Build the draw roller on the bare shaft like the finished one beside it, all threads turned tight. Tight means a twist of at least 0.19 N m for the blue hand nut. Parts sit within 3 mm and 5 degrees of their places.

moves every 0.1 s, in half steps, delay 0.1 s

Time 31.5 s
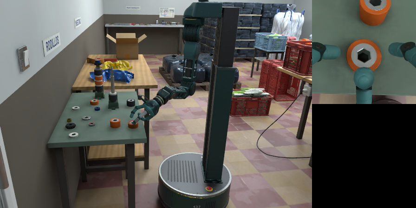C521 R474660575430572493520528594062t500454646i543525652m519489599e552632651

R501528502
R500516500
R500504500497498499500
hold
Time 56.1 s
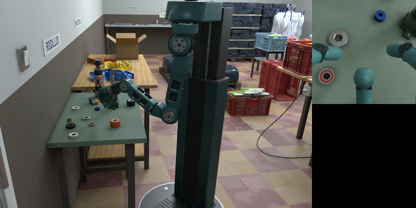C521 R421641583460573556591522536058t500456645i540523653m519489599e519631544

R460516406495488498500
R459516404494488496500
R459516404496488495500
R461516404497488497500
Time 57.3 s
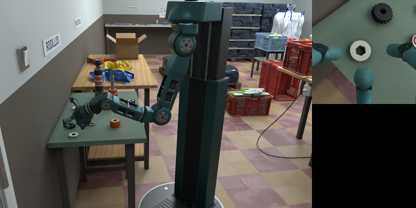C521 R404649538455577545585521549058t500456645i540523653m519489599e506629536

hold
R495514504
R491528508
R485542511
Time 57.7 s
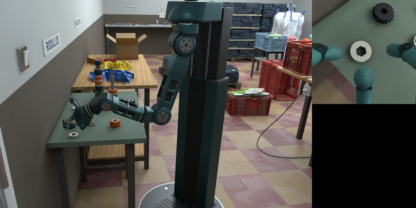C521 R403653540455577545585521549058t500456645i540523653m519489599e506629537

R483548512
R487546510
R493540505
R496532502
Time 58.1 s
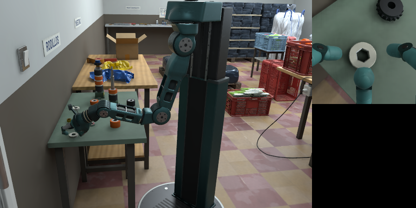C521 R401661541455577545585521549058t500456645i540523653m519489599e505629537

R500526500
R500514500
hold
hold
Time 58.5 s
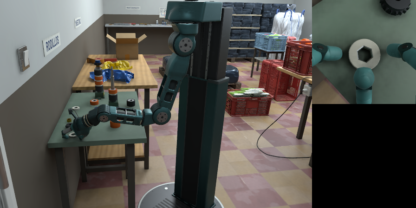C521 R400665541455577545585521549058t500456645i540523653m519489599e506629537

Rt500495501i493496500
Rt500502500i496498502
Rt500513499i496498502
Rt500514498i496498501
R501502502500500500500i494497500
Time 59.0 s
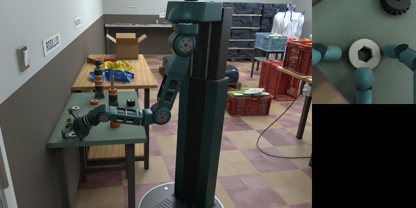C521 R400665541455577545585521549051t500462645i536521654m519489599e506629537

Ri494496500
Ri494496500
Ri494496500
Ri493496499
hold
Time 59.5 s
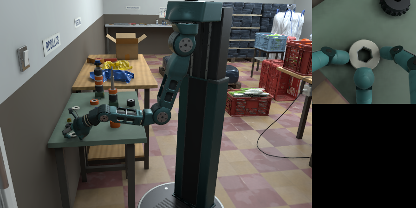C521 R400664541454577545584521549043t500468643i530517655m519489599e506629538

hold
R501486497
R500466500
R500442511500502500500i496498499
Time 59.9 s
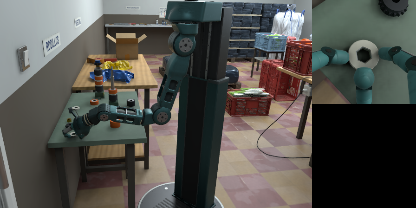C521 R401660542455577545585521549042t500467644i529517655m519489599e506629537

R507428525500506500500
R515424556500514500500
R524426586500520500500
R530428600500522500500t500502499
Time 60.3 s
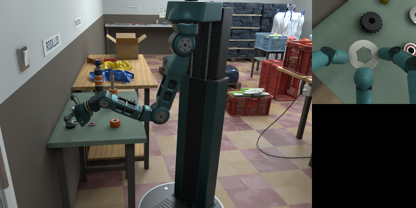C521 R404645553459577549589521541042t500467644i529517655m519489599e504629539

R531428602499522498500i497498499
R531428602501520497500
R530428600502520499500
R529430598500520500500
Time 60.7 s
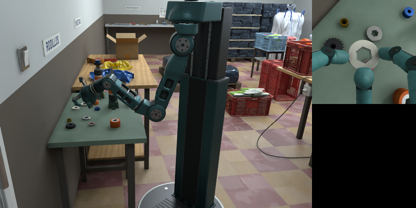C521 R411628578468577555594521526042t500467643i529517655m519489599e500627544

R528430601500520500500
R531430602502518499500
R532428600503516501500
R532428600503516501500
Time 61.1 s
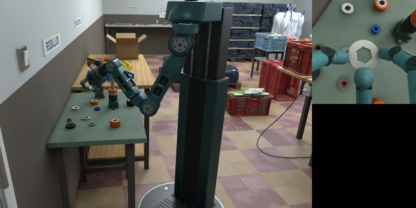C521 R417614597474577558597521515042t500467643i529517655m519489599e491623553

R534428599502516499500
R535426598500514500500
R535426596500510500500
R535426596500508500500
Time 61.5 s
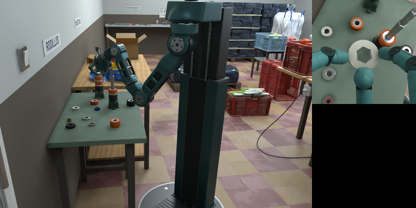C521 R424599619480577561597522505042t500467643i529517655m519489599e483614568

R535426596500508500500
R531430589502506499500
R528440575502504499500
R522454556
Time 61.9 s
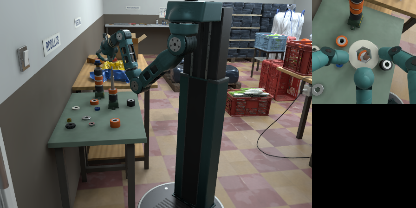C521 R431584638483577562598521501042t500467643i529517655m519489599e479603584

R516466537500502500500
R508482518
hold
hold
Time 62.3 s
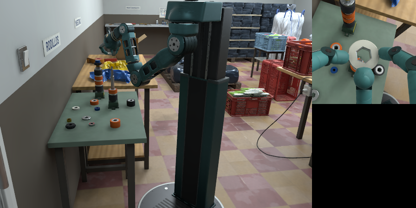C521 R433579643483577562598521500042t500467643i529517655m519489599e479599589

hold
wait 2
R502504499
R502518499e500518500
R500534500e500536500
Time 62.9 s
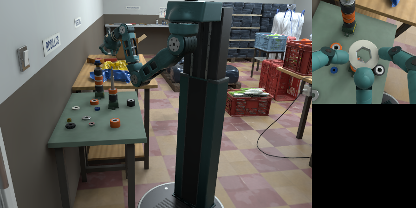C521 R433581643483577562598521500042t500467643i529517655m519489599e480601589

R500546500e500544500
R500546500e502546499
R500542500e500542500
R500530500e497532503
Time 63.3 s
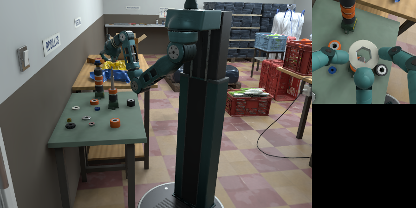C521 R433591643483577562598521500042t500467643i529517655m519489599e480610589

hold
hold
hold
hold
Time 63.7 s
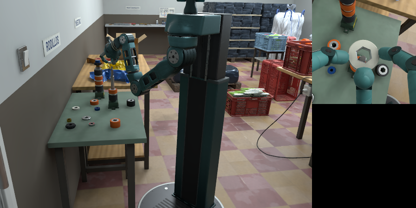C521 R433593643483577562598521500042t500467643i529517655m519489599e479612589

hold
R504510498500496500500
R506522499500494500500
R505530502500494500500
R503536501500494500500
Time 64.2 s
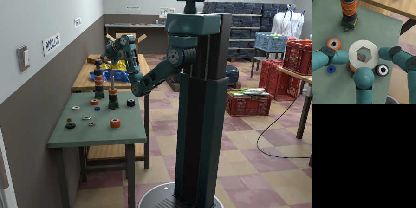C521 R434596643481577561598521503042t500467643i529517655m519489599e482615588

R502546499500494500500
R502556499500494500500
R500556500501494502500
R500550500503494501500
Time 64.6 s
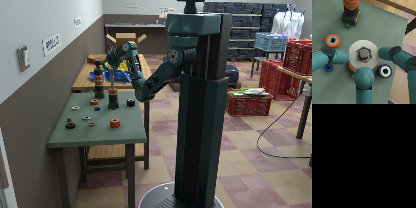C521 R434606643479577561597521508042t500467643i529517655m519489599e488623584

R503538501
R503528501
R500524500503500503500
R497526499507500506500
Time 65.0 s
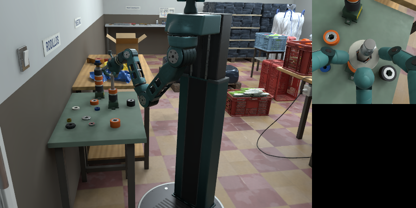C521 R434614644477576561597522510042t500467643i529517655m519489599e492627580

R499534498512500508500
R500542500515500511500
R500546500516500513500
R500548500515500511500
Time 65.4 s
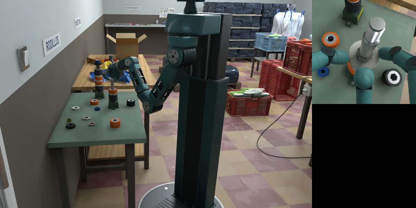C521 R434622644472568568595527512042t500467643i529517655m519489599e500635572

R500552500509500507500
R500554500
R500544500
R500530500
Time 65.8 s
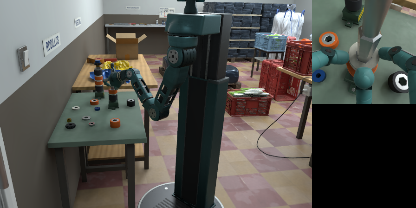C521 R434633644469563571594531513042t500467643i529517655m519489599e506639565

R500516500
hold
hold
Rt500488502i507504500
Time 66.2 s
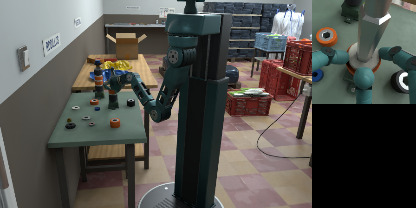C521 R434635644469563571594531514042t500467643i529517655m519489599e507639565

Rt500485504i505503499
Rt500485504i504502499
Rt500490502i504502498
Rt500497501i505503499
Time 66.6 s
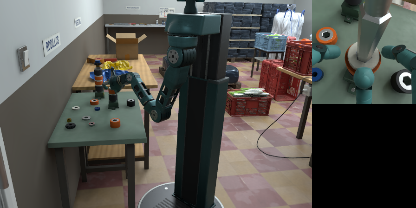C521 R434635644469563571594531513057t500451647i534520654m519489599e507639565

Ri506503499
Rt500503500i506504500
Rt500503499i506503499
Rt500502499
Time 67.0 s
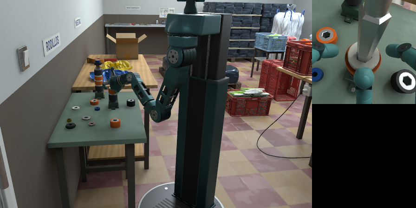C521 R434635644469563571594531513061t500452647i541524653m519489599e507639565

hold
Rt500501499i501501500
hold
R503498497t500501499
R512488486
R521478473
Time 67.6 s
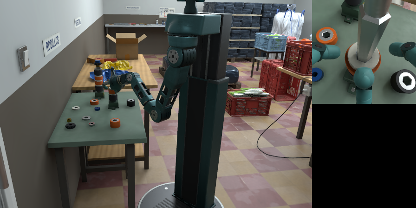C521 R434635643469563571594530513062t500454646i543525652m519489599e507640564

R529468461
R527466451502498499500
R493474438504492498500
R452490429506484499500
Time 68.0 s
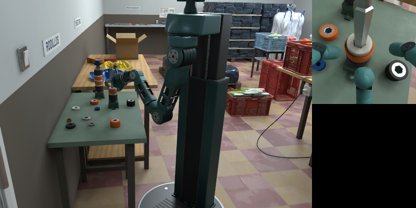C521 R439628634468562572594530515062t500454645i543525652m519489599e509641560

R421502447507482497500
R405510476507484495500
R403520513503488492500
R412530544498494490500
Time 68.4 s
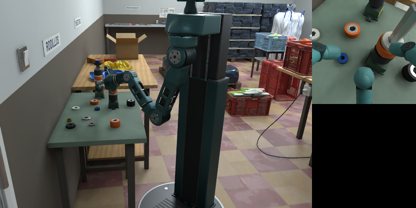C521 R422629625462560570592526528062t500454645i543525652m519489599e501639561

R426540566494500492500
R441548575489504496500
R457552577483506501500
R470552572481508506500
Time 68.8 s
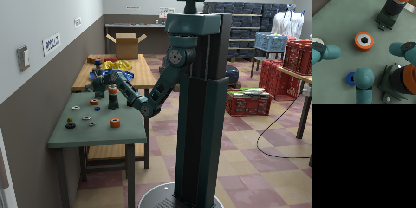C521 R407638639466566567594523526062t500454645i543525652m519489599e490631570

R485544556483508507500
R499534539489506505500
R505518522494504502500
R503506507
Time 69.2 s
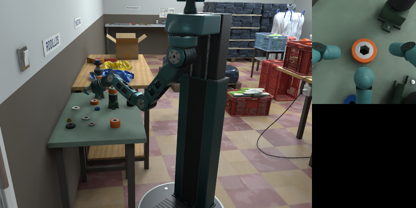C521 R404647649467572561594528518062t500454645i543525652m519489599e488627576

hold
hold
R496514506
R491530515
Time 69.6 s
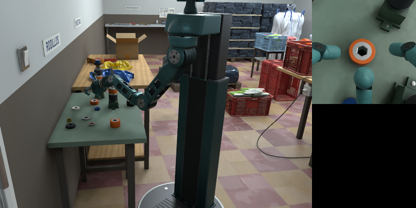C521 R403649650467572561594528518062t500454645i543525652m519489599e488627576

R488542518
R488548518
R492544512
R496536506
